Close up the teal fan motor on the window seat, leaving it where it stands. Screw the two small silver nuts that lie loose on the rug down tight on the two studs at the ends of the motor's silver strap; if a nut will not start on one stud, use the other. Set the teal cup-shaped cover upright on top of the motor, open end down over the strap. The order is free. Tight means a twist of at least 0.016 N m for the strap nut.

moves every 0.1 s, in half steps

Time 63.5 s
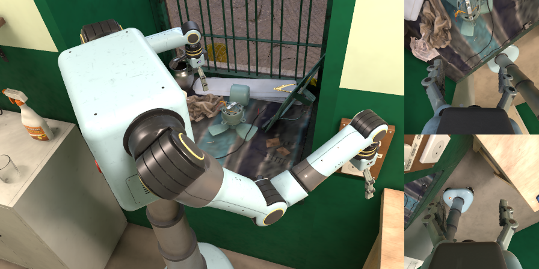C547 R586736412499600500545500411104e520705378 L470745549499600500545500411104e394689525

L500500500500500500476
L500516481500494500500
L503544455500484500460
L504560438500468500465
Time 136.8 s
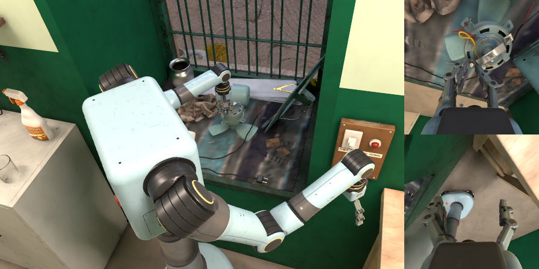C547 R587774412499600500545500411104e520743379 L493802560500600500600500506016e428742514

L499500503500500500493
hold
L498498501500506500500
L496498501500540500500
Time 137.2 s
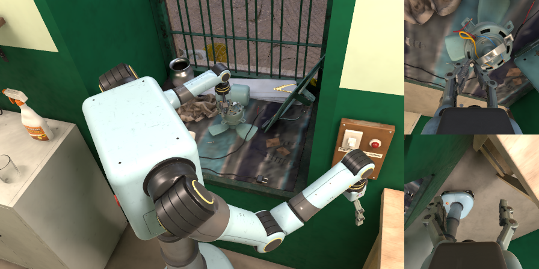C547 R587774412499600500545500411104e520743379 L493803560500600500600500501011e428742514

L494498500502576499500
L492498502502596499500
L494498502500592500500
L496498501501560502500
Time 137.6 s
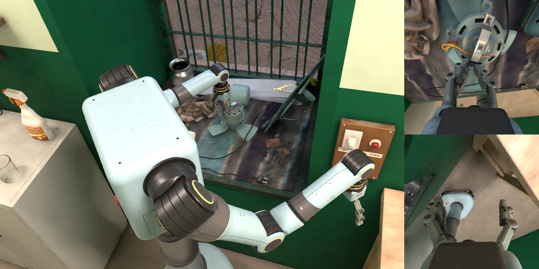C547 R587774412499600500545500411104e520743379 L491803560500600500582499442010e426742515

L498498501500518500506
L501498497500464500500
L505498496500422500500
L508500498500404500500
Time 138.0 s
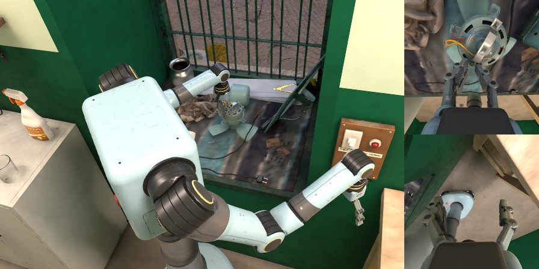C547 R587774412499600500545500411104e520743379 L492802560500600500596500471016e427742514

L508500498500408500500
L504500499500440500500
L500500500500476500493
hold
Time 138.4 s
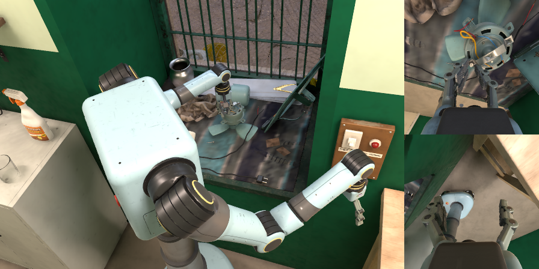C547 R587774412499600500545500411104e520743379 L493803560500600500600500506011e428742514

L500500500500508500500
L497498499500540500500
L494498500500576500500
L492498502500596500500
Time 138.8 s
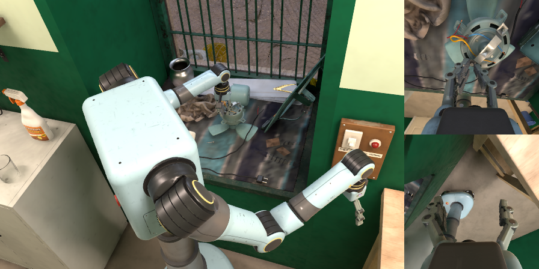C547 R587774412499600500545500411104e520743379 L492803560500600500595500470010e427742514

L492498502502594499500
L496498501502560499500
L500498500500516500506
L504498499500464500500
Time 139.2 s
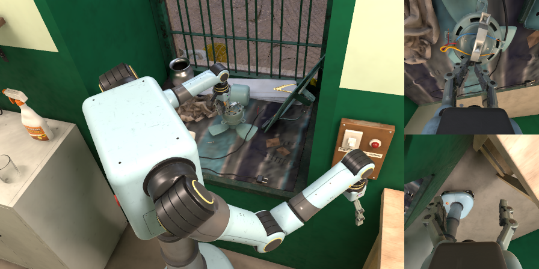C547 R587774412499600500545500411104e520743379 L491802560500600500582500442016e426742515

L505500496500424500500
L505500496500404500500
L506498498497406499500
L504498501499440498500
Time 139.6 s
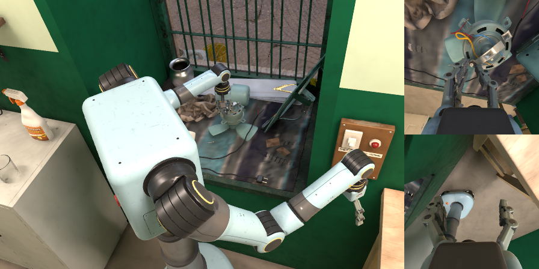C547 R587774412499600500545500411104e520743379 L493802560500600500600500502016e427742514

L500500500500476500493
hold
L500500500500508500500
L498500501500542500500
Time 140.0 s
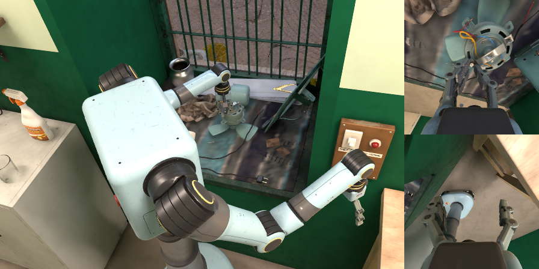C547 R587774412499600500545500411104e520743379 L493802560500600500600500501010e428742514

L494500502500576500500
L492500502500596500500
L492500502502592499500
L496500501502560499500
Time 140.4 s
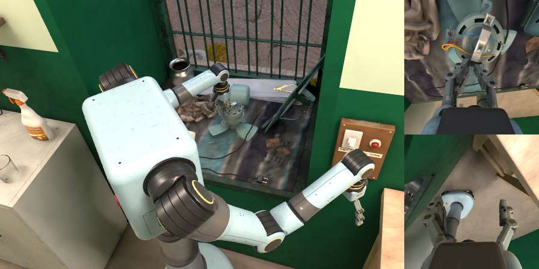C547 R587774412499600500545500411104e520743379 L491803561501600500582500442010e426742515

L498500501501516502506
L501500497500464500500
L505498496500424500500
L508498498500404500500
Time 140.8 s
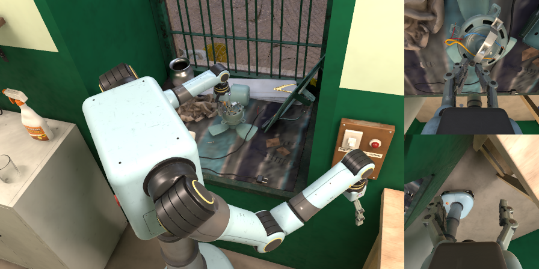C547 R587774412499600500545500411104e520743379 L492803560500600500596500471016e426742514

L508498500498406501500
L504500499499440498500
L500500500500478500493
hold
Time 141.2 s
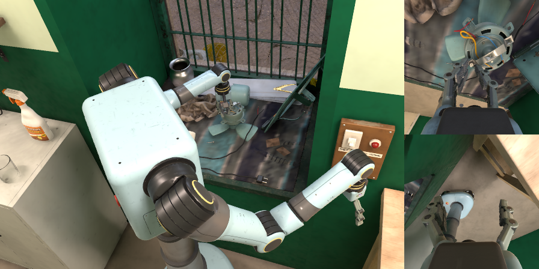C547 R586774412499600500545500411104e520743379 L493802560500600500600500506013e428742514

L500500500500506500500
L497500499500540500500
L494500500500576500500
L492500502500596500500
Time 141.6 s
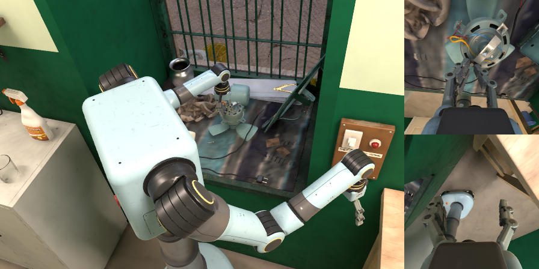C547 R587774412499600500545500411104e520743379 L492803560500600500596500470010e427742514

L492500502500594500500
L496500501500560500500
L498500501500516500506
L502500499500464500500
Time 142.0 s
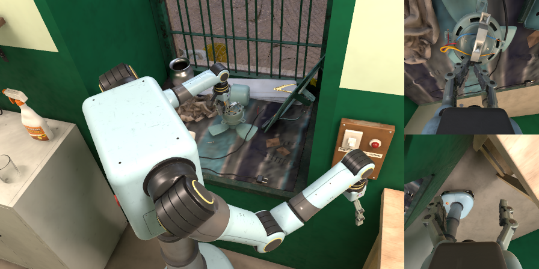C547 R587774412499600500545500411104e520743379 L491803561500600500582500442013e426742515

L505500496500424500500
L508498498500404500500
L508498498500406500500
L504498499500440500500
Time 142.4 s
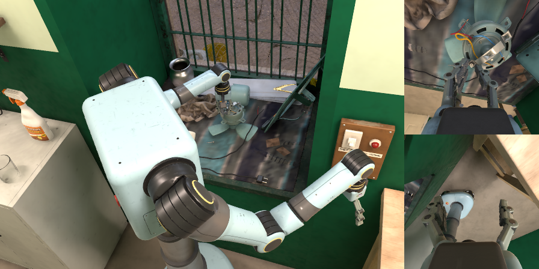C547 R587774412499600500545500411104e520743379 L493803560500600500600500502016e428742514

L500500500500476500493
hold
L500500500500508500500
L497500499500542500500
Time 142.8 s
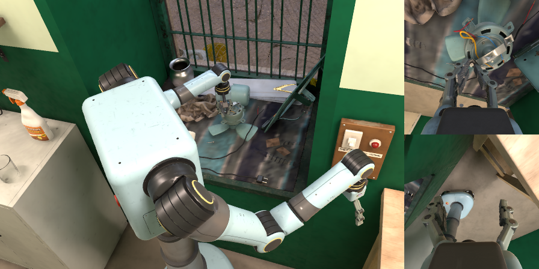C547 R586774412499600500545500411104e520743379 L493803560500600500600500501010e428742514

L496500499500576500500
L492498502502596499500
L492498502502592499500
L495498504500560500500
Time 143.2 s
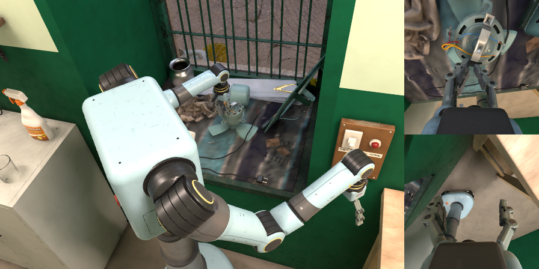C547 R587774412499600500545500411104e520743379 L491803560500600500582500442010e426742514

L498498501500518500506
L501498497500464500500
L505500496500422500500
L508500498500404500500
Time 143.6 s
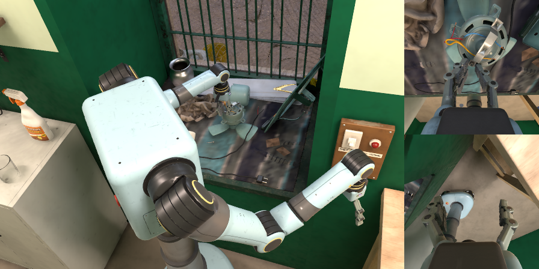C547 R587774412499600500545500411104e520743379 L492803560500600500596500471016e427742514

L508500498500408500500
L504498499500440500500
hold
L500500500500496500500
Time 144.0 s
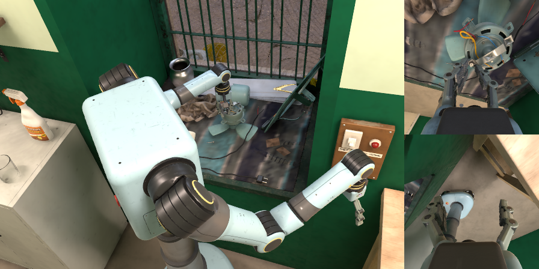C547 R587774412499600500545500411104e520743379 L493802560500600500600500506016e428742514

hold
hold
L498500501
L498500501500500500493
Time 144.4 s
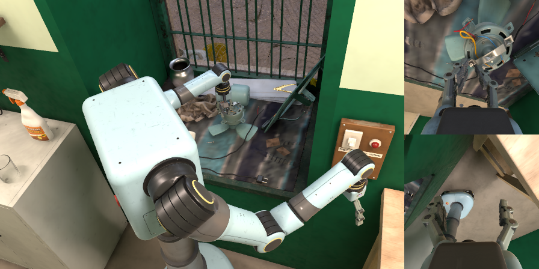C547 R587774412499600500545500411104e520743379 L493803560500600500600500506016e428742514

hold
L497498499500508500500
L496498499500540500500
L494498502500576500500
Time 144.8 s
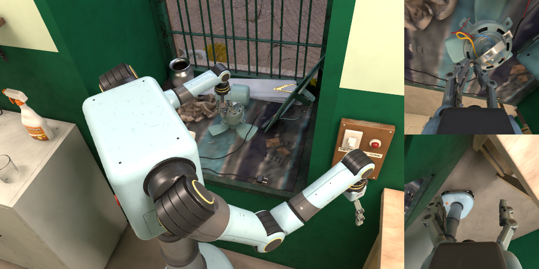C547 R587774412499600500545500411104e520743379 L492803560500600500599500487010e427742514

L492498502500596500500
L494498502500592500500
L497498503500560500500
L498498501500516500506
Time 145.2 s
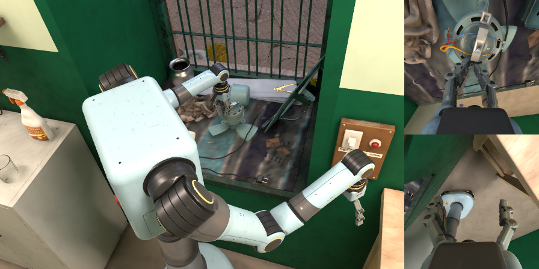C547 R587774412499600500545500411104e520743379 L491803561500600500579500439010e426742515

L502498499500464500500
L505498496500424500500
L507500496500404500500
L508500498500406500500
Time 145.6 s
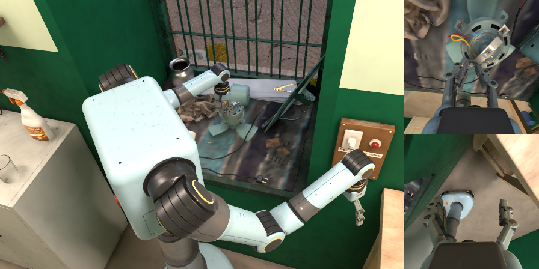C547 R587774412499600500545500411104e520743379 L492803560500600500599500488016e427742514

L504500499500440500500
L500500500500476500493
hold
L498500501500508500500
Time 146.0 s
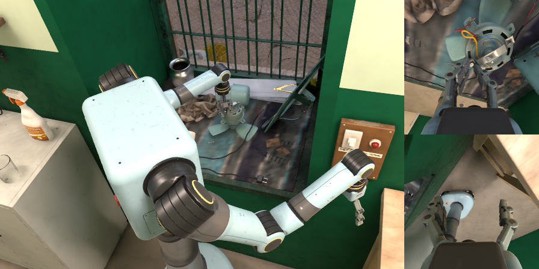C547 R587774412499600500545500411104e520743379 L492803560500600500600500506010e428742514

L497498499500542500500
L494498500500578500500
L492498502502596499500
L493498504502592499500
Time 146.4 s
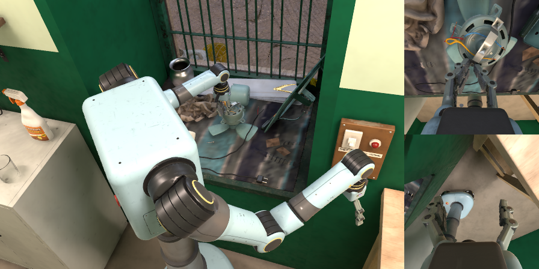C547 R587774412499600500545500411104e520743379 L491803560500600500589500454010e426742514

L497498503500558500500
L500498500500516500506
L503498497500464500500
L505500496500424500500
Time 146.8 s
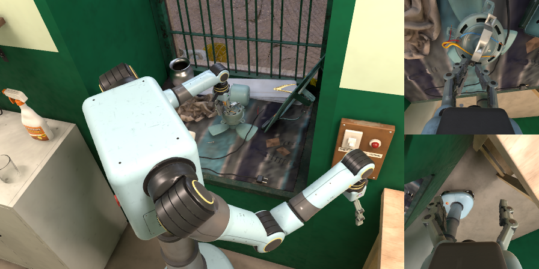C547 R587774412499600500545500411104e520743379 L491803560500600500589500454016e426742515

L508500498500404500500
L506500498500408500500
L504500499500440500500
L500500500500476500493
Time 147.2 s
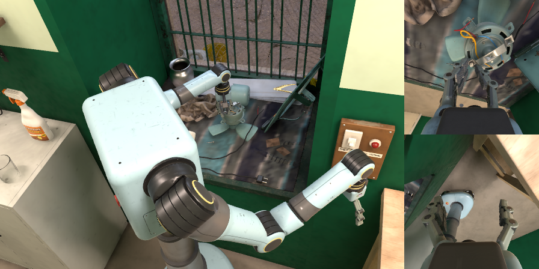C547 R587774412499600500545500411104e520743379 L493803560500600500600500506016e428742514

hold
L500500500500508500500
L497498499500542500500
L494498500500576500500
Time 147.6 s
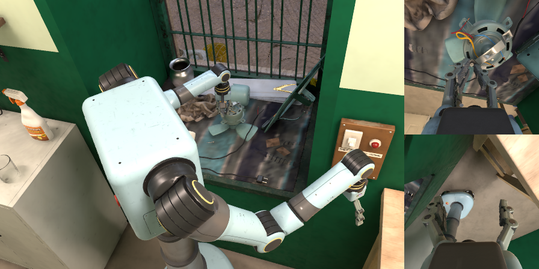C547 R587774412499600500545500411104e520743379 L492803560500600500599500487010e428742514

L492498502500594500500
L493498504500592500500
L497498503500560500500
L500498500500518500506
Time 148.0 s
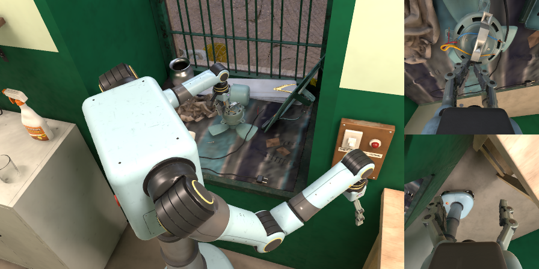C547 R587774412499600500545500411104e520743379 L491803561500600500580500439010e426742515

L503498497500464500500
L505498496500424500500
L506500498500404500500
L506500498500406500500
